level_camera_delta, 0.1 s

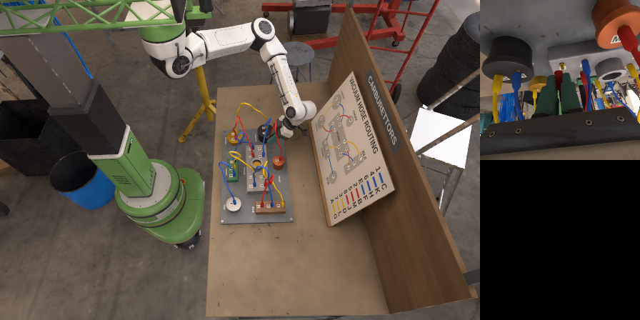R 74 1017 773, -60 80 -2, 4 0 -100, 11. Base. Camera 1125, -5 84 55, 100 7 0

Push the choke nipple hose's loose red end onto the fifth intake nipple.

R482504497500492500489
